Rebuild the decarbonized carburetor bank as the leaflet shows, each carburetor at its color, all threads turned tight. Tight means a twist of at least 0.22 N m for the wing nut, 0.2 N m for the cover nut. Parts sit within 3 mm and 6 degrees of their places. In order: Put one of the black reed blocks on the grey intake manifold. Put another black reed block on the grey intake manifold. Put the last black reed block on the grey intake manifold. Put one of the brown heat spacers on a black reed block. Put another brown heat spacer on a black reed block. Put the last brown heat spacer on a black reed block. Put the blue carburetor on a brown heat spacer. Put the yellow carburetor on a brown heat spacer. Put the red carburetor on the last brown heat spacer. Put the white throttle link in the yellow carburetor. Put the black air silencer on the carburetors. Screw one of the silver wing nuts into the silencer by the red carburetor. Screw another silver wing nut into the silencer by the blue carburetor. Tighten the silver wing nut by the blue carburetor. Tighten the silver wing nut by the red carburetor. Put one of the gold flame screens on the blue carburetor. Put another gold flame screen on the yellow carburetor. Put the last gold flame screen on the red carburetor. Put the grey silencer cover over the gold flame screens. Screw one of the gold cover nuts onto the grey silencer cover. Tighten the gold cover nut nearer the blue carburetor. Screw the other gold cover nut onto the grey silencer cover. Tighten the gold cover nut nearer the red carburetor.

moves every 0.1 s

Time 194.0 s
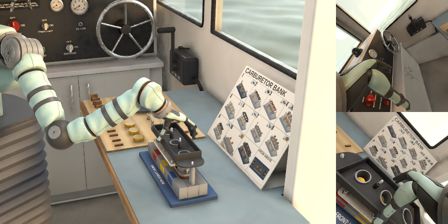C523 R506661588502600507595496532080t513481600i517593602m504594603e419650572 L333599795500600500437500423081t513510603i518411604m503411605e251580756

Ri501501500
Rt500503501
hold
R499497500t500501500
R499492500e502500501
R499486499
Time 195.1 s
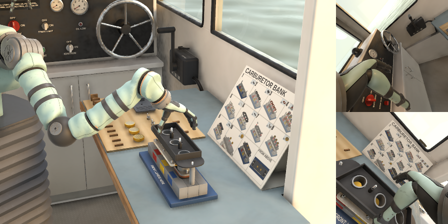C523 R506654588502600506595496532080t513485600i518594602m504594603e421647570 L333599795500600500437500423081t513510603i518411604m503411605e251580756

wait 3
Ri500499500
Rt500502501i500498501m500499500
Rt500503502i500496502m500497502
Rt500505503i500496502m500496502
Rm500496502
hold
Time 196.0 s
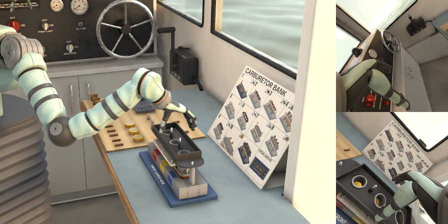C523 R506654588502600507595496532080t513489603i518590604m504590605e421647570 L333599795500600500437500423081t513510603i518411604m503411605e251580756

Rt500501500
hold
R499497502t500502500i500493501m500497500
R497491510t500508501i500487501m500491500
R494486521t500513501i500485501m500488500
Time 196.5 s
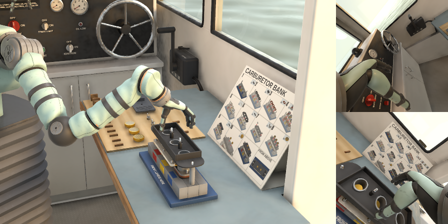C523 R505651591502600507595496532074t513495604i518579605m504584605e421646570 L333599795500600500437500423081t513510603i518411604m503411605e251580756

R490488534t500516501i500487500m500488500
R487493545499500500500t500514500i500487500m500488500e504503507
R486501550t500513500i500488500m500488500
R487508551499500500500t500513500i500489500m500488500
R487512551t500510500i500495500m500488500
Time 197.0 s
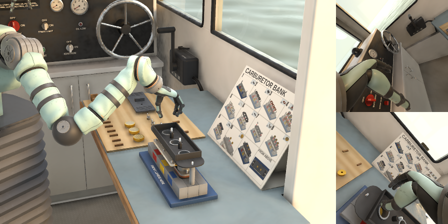C523 R499652617502600504595497532035t513515604i518561605m504565605e424648573 L333599795500600500437500423081t513510603i518411604m503411605e251580756

R486514550500500501500t500503500i500496500m500495500e506511518
R487517548500500501500t500503500m500495500e506513522
R487520547t500501500i500498500m500499500e505514523
R487521547499500500500t500506499i500495499m500498499e504514525
R487521547t499500500i500499500m499500500e504514528
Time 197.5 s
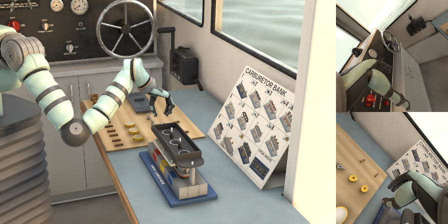C523 R492663644501600502595498531024t513521604i518556605m504559605e427655585 L333599795500600500437500423081t513510603i518411604m503411605e251580756

R487521547t499500500i500501500m500499500e502513530
R487522546500499501500t500499500
R488521546
R488521545499500500500
R489519539
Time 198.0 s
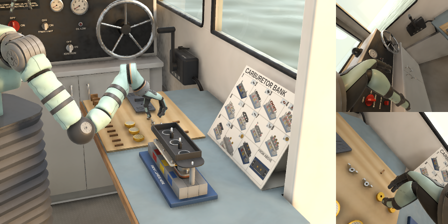C523 R486676670500600500595500531025t513520604i518558605m504558605e428661603 L333599795500600500437500423081t513510603i518411604m503411605e251580756

R491516532
R493514522
R496512513
R498506505
hold
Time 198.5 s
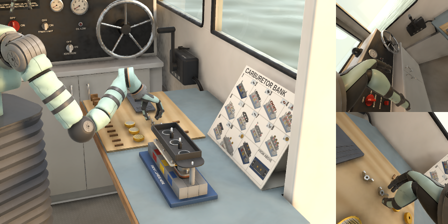C523 R484683679500600500595500531025t513520604i518558605m504558605e427664610 L333599795500600500437500423081t513510603i518411604m503411605e251580756

R500499499
hold
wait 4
R500499498
hold
R500499498
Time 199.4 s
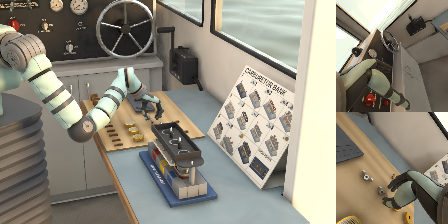C523 R484683679500600500595500532025t513520604i518558605m504558605e427664610 L333599795500600500437500423081t513510603i518411604m503411605e251580756

hold
R500498499
hold
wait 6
R500502504499500501500
R501505509499501501500
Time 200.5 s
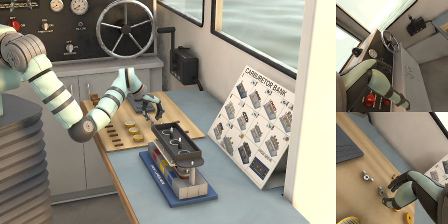C523 R484683680500600500595500532025t513520604i518558605m504558605e427664611 L333599795500600500437500423081t513510603i518411604m503411605e251580756

R501507507
R500508503
R499510500
R499510499
hold
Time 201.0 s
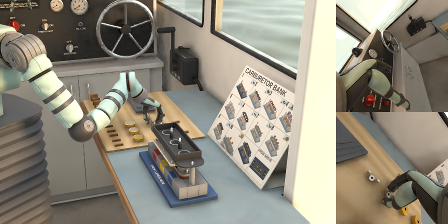C523 R484689682499600499595501531025t513520604i518558605m504558605e427664612 L333599795500600500437500423081t513510603i518411604m503411605e251580756

R500501499
hold
hold
Rt500502500i500498500m500498500
Rt500504500i500496500m500496500
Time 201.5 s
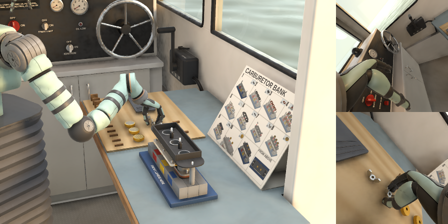C523 R484689682500600499595501531024t513521604i518557605m504557605e427664612 L333599795500600500437500423081t513510603i518411604m503411605e251580756

Ri500496500m500496500
Rt500503500i500496500m500496500
Rt500503500i500496500m500496500
Rt500503500i500496500m500496500
Rt500503500i500495500m500496500
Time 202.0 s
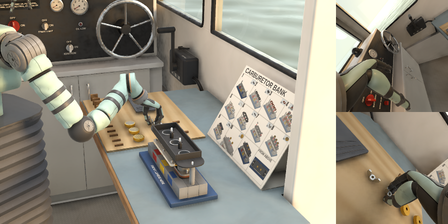C523 R484689682500600499595501531012t513526604i518551605m504551605e427664612 L333599795500600500437500423081t513510603i518411604m503411605e251580756

Rt500503500i500495500m500495500
Rt500503500i500495500m500495500
Rt500499500i500495500m499500500
Rt500503499i500498499m500500499
Rt500509498i499496498m500498499
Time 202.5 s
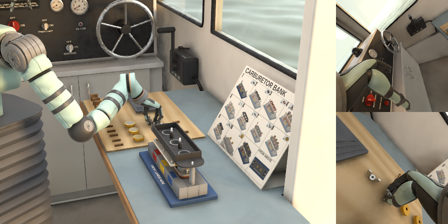C523 R484689682500600499595501531009t513526604i518546605m504549605e427664612 L333599795500600500437500423081t513510603i518411604m503411605e251580756

Rt501513496i499495497m500497498
Rt501509497i499496498m500497499
Ri500496499m500496499
Rt500507498m500495498
hold
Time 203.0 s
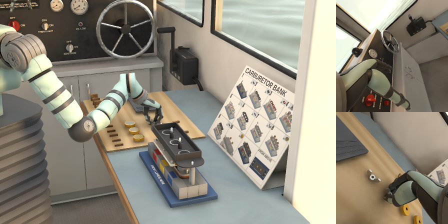C523 R484689682500600499595501531006t513529604i518546605m503549605e427664612 L333599795500600500437500423081t513510603i518411604m503411605e251580756

hold
R500490495
R501482489500499500500
R503477478500498500500
R505475467500497500500
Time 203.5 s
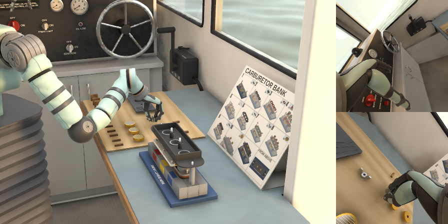C523 R485682675500600499594501533006t513529604i518546605m503549605e427663609 L333599796500600500437500423081t513510603i518411604m503411605e251580756

R506474459500497500500e504490468
R507474455500497500500t500509497i499495498m501495498
R508474454500496500500t500511497i499494498
R507474454500496500500
R507475455500496500500i500493497m501494497
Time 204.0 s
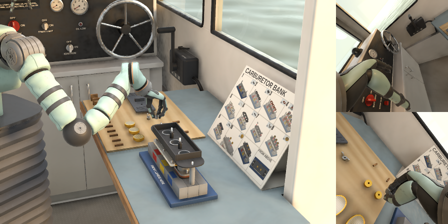C523 R489668650500600500592500540005t513529604i517546605m503549605e427657590 L333599795500600500437500423081t513510603i518411604m503411605e251580756

R507475455499496501500t500511496
R507475455499496501500
R506477456500497500500
R506482461500497500500t500512496i499495498m500494498e493491482
R505488467499497500500
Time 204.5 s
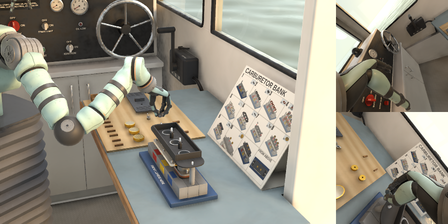C523 R492657627499600500589501546005t513529604i518545605m504549605e425648575 L333599795500600500437500423081t513510603i518411604m503411605e251580756

R503496476
R502503484
R501504492500500500500
hold
R499499499
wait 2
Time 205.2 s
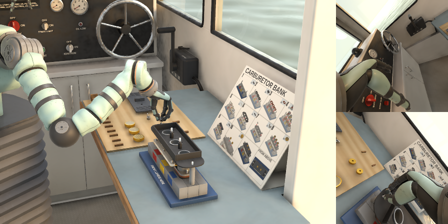C523 R493658621499600499588501547005t513529604i518545605m504549606e422648572 L333599795500600500437500423081t513510603i518411604m503411605e251580756

hold
hold
R499498500
R499498501t501512496i499495498m500493496
hold
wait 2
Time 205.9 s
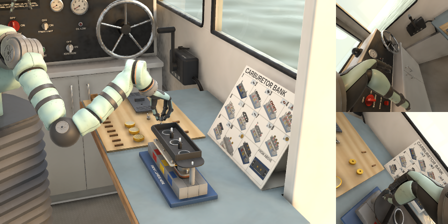C523 R493658622499600499588501547005t513529604i517545605m503548605e422648572 L333599795500600500437500423081t513510603i518411604m503411605e251580756

hold
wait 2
R499499500497499500500
R498501501495499500500
R499502500
R499503499
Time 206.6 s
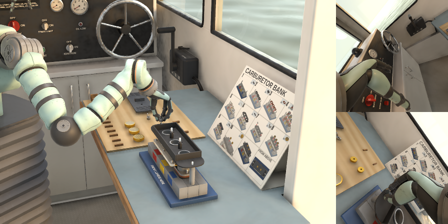C523 R493659622499600495588503548005t513529604i517545605m503548605e423648572 L333599795500600500437500423081t513510603i518411604m503411605e251580756

R499505499
R499505499
R499503499
R499502499501502500500
R500502499501508500500
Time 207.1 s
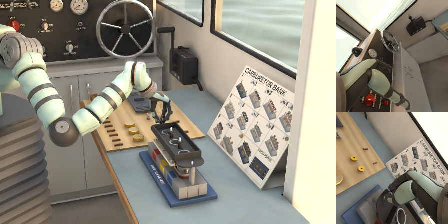C523 R493660622500600495588503547005t514529604i517545605m503548604e422649573 L333599795500600500437500423081t513510603i518411604m503411605e251580756

R501501499500516500500e501504505
R501499499500526500500
R501498499500533500500t499512496i500496499
R501498498500536500500e512502514
R501498498500534500500
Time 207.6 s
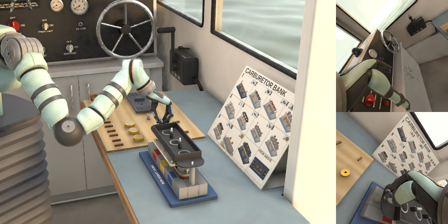C523 R494661622497600496600503498005t513529604i518544605m503549605e425650577 L333599795500600500437500423081t513510603i518411604m503411605e251580756

R501498498500521499500
hold
R499498498500501500500
hold
hold
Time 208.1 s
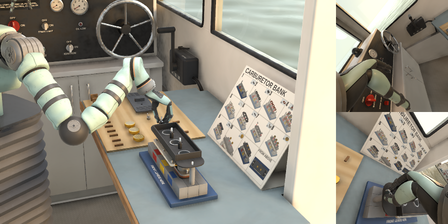C523 R494661622497600497598502479005t513529604i518544605m503549605e427651580 L333599795500600500437500423081t513510603i518411604m503411605e251580756

Rt499509497i500498499m500495498
Rt500503499i500499499m500498499
Rt500499500i500501500m500501500
Rt500499500i500501500m500501500
Rt500498500i500502500m500502500
Rt500498500i500503500m500502500
Rt500494500i500508500m500506500
Rt500493500i500514500m500507500
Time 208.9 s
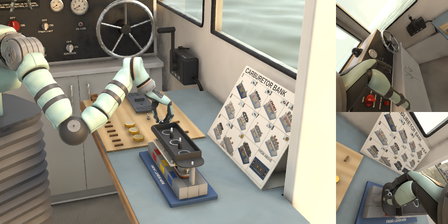C523 R494661622497600497598502479013t513525604i518549605m503553605e427651580 L333599795500600500437500423081t513510603i518411604m503411605e251580756

Rt500495500i500511500
Ri500506500
Ri500501500
hold
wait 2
R499487499
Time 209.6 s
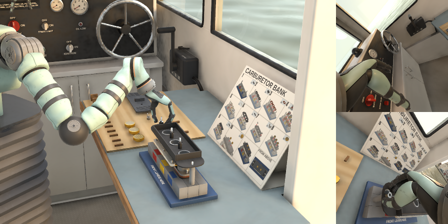C523 R494661622497600497598502480026t513520604i518559605m503558605e427651580 L333599795500600500437500423081t513510603i518411604m503411605e251580756

R499474500
R498464505500499500500
R497460513500497500500e525464491
R493475528501494500500e524457487
R489495541501491500500e519475501
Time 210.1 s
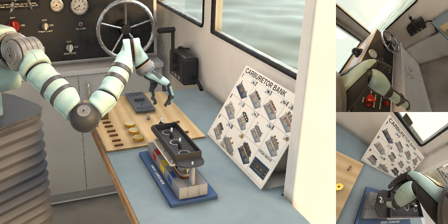C523 R493646629497600497599502484026t513520604i518559605m503558605e437637578 L333599795500600500437500423081t513510603i518411604m503411605e251580756

R488511545501490500500e512501517
R489522545501490500500
R489525544502490499500
R489526544502490499500
R488526544502490500500
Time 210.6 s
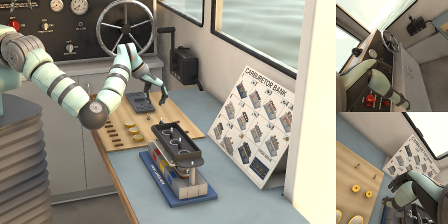C523 R487657654499600497600501503026t513520604i518559605m503558605e441642589 L333599795500600500437500423081t513510603i518411604m503411605e251580756

R488526544502490500500e497521529
R489526544502490500500e494522531
R489526544501490500500e495518529
R489526543501490499500
R489525541502491499500
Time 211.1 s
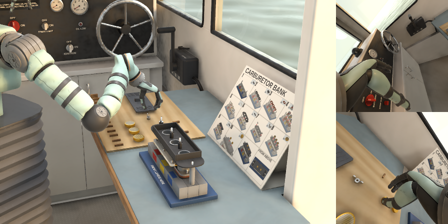C523 R482672678499600498598501521026t513520604i518559605m503558605e440652605 L333599795500600500437500423081t513510603i518411604m503411605e251580756

R490522536502492500500
R492519530502493500500
R494516521501495499500
R496513512501497499500
R498507505501498500500
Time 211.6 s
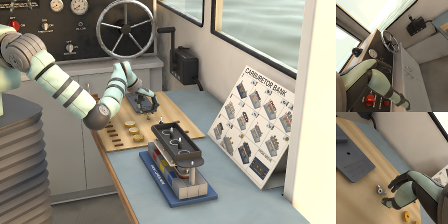C523 R479682692500600499595500531026t513520604i518559605m503558605e439654614 L333599795500600500437500423081t513510603i518411604m503411605e251580756

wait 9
R500499499
hold
hold
hold
hold
hold
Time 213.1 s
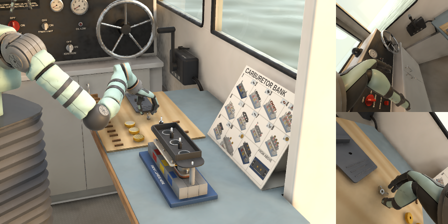C523 R479683693500600500595500532026t513520604i518559605m503558605e439654614 L333599795500600500437500423081t513510603i518411604m503411605e251580756

R501501504
R503505509500501500500
R502507508
R501507503
R500509500
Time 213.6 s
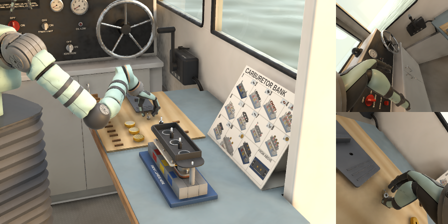C523 R480687696500600499595500531026t513520604i518559605m503558605e439655617 L333599796500600500437500423081t513510603i518411604m503411605e251580756

R499510499
R500506498
hold
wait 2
Rt499505500i500497500m500495500
hold
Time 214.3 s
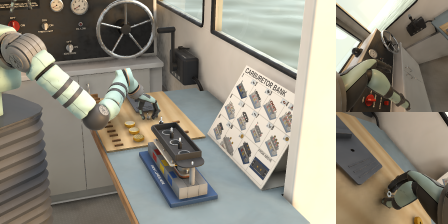C523 R480689696500600500595500531025t513520604i518558605m503557605e438655617 L333599795500600500437500423081t513510603i518411604m503411605e251580756

Ri500496500m500495500
Rt500504500i500497500m500495500
Rt500504500i500497500m500495500
Rt500504500i500497500m500495500
Rt500504500i500496500m500495500
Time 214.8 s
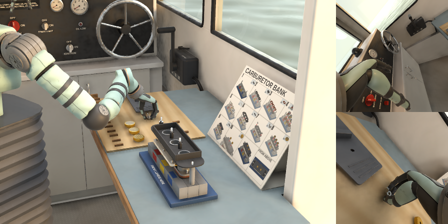C523 R480689696500600500595500531012t513527604i518553605m503549606e438655617 L333599795500600500437500423081t513510603i518411604m503411605e251580756

Rt500499500m500499500
Ri500496501
Ri500496500
Ri500495500
Rt500502500i500497500m500499500
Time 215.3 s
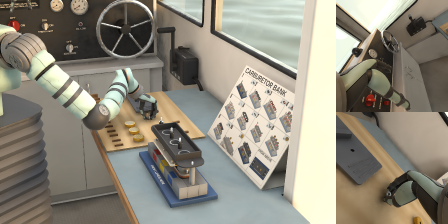C523 R480689696500600500595500531011t513525605i518548606m503549606e438655617 L333599795500600500437500423081t513510603i518411604m503411605e251580756

Rt501507498i499497499m500497499
Rt501510497i499496498
Rt501507498i500497498
Rt500507498i500496498
Rt500508498i500495498m501497498
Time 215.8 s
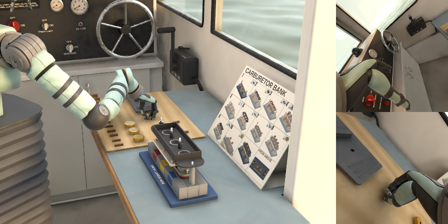C523 R480689696500600500595500531007t513528604i518547605m503548606e438655617 L333599795500600500437500423081t513510603i518411604m503411605e251580756

Rm501496498
hold
R500494497
R501487492
R504481481501501500500
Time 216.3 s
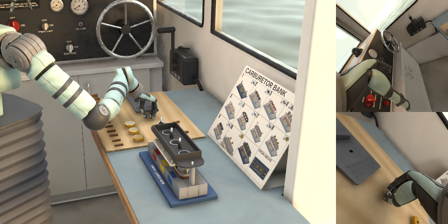C523 R480687695500600500595500531007t513528604i518547605m504548605e439655615 L333599796500600500437500423081t513510603i518411604m503411605e251580756

R508478468500502500500e506491474
R511476459500502500500t501509497
R513475454500502500500t501510497i499494498
R513475452500503500500t501512497i499493498m500495498
R512475452499503500500t501512496
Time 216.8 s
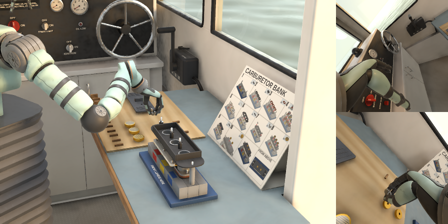C523 R486674673500600501596499527007t513528604i518547605m503548605e440648597 L333599795500600500437500423081t513510603i518411604m503411605e251580756

R512475453499502500500i499493497
R513474453499502500500
R513474452500503500500
R512475452500503500500
R512475453499503500500
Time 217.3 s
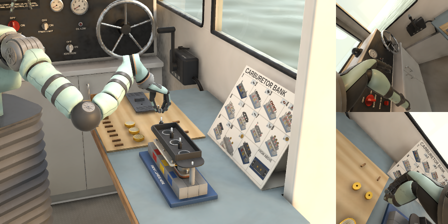C523 R492661646500600501597500523006t513528604i517547605m503548605e437637577 L333599795500600500437500423081t513510603i518411604m503411605e251580756

R512475453499503500500
R512478452e486491479
R513483450499503500500e484497482
R514488448e484499485
R514491448499503500500e484501487
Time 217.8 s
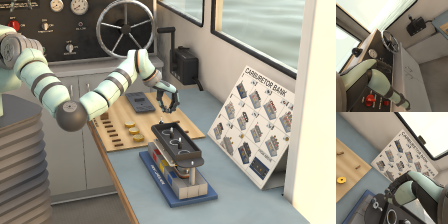C523 R500650619500600500598500518006t513528604i517547605m503548605e428633565 L333599795500600500437500423081t513510603i518411604m503411605e251580756

R513494447500503500500
R513495446500503500500
R514497447499503500500
R514498447499504500500
R513500447499504500500
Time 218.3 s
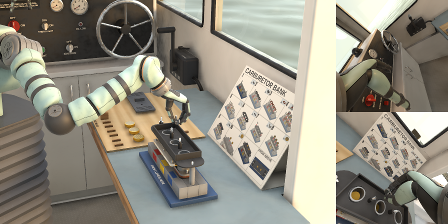C523 R507648590500600501599500513006t513528604i517547605m503548605e422632560 L333599795500600500437500423081t513510603i518411604m503411605e251580756

R513501447499503500500
R514505448499503500500e501502502
R513510449499503499500
R512514454499503500500
R510514461
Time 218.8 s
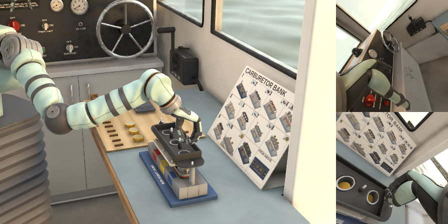C523 R514652562500600501600500508006t513528604i517547605m503548605e423632560 L333599795500600500437500423081t513510603i518411604m503411605e251580756

R507513470499502500500
R504513481
R502510490
R500504496t500509497i500494498
Rt500507498i500496499
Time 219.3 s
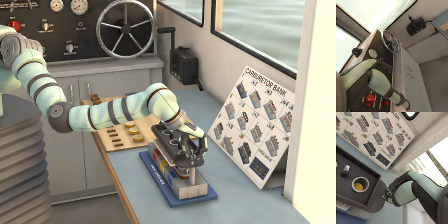C523 R517658552499600500600501506007t513528604i517547605m503548605e425632562 L333599795500600500437500423081t513510603i518411604m503411605e251580756

hold
hold
hold
hold
R499498501
hold
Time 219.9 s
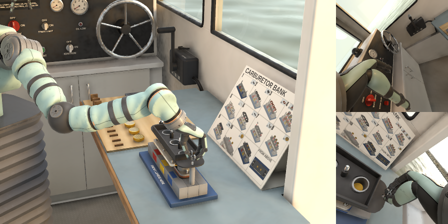C523 R517658553500600500600500506007t512528604i518547605m503548605e425632562 L333599795500600500437500423081t513510603i518411604m503411605e251580756

hold
hold
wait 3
R499499501498500501500
R499500501497500503500
R499502501
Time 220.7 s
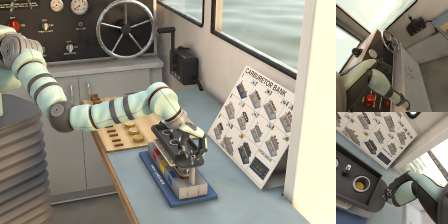C523 R517658553497600497600503506007t512528604i518547605m503548605e425631562 L333599795500600500437500423081t513510603i518411604m503411605e251580756

R499503501
R499505500501500499500
R499505500
R499503500500500500500
R499500500500501500500
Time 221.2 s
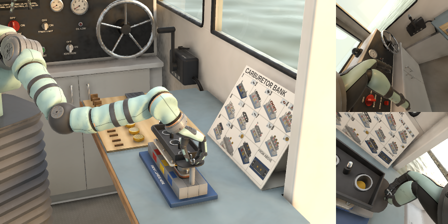C523 R517661553497600498600503506007t512527604i518547605m503548605e425633562 L333599795500600500437500423081t513510603i518411604m503411605e251580756

R499498500500508500500
R499498500500516500500
R500498500500525500500
R500498500500533500500e503504505
R500498500500536500500t502509498
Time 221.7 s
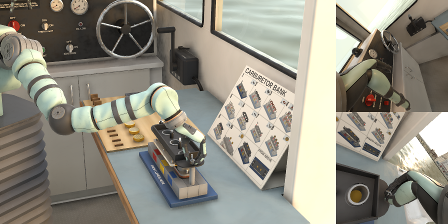C523 R517661553496600499593503463007t511528604i518546605m503548606e425634563 L333599795500600500437500423081t513510603i518411604m503411605e251580756

R499499499500534500500
R499498500500521500500t503511497i500496499
R499498500t503512496i500495498m501494497
R499498500500501500500t503510497i500496498
Rt503509497i500497499
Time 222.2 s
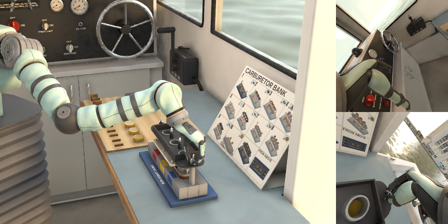C523 R517661553496600500580503440007t511528604i518546605m504548605e428634566 L333599795500600500437500423081t513510603i518411604m503411605e251580756

R499498500t503508497i499498499
Rt502506498m500496498
Rt500502500i500499500m500499500
Rt499500500i501500500m500501500
Rt500499500i501501500m500501500
Rt500499500i500502500m500502500
Rt501498500i500503500m500502500
Rt501495500i500507500m500507500
Rt501494500i500509500m500508499
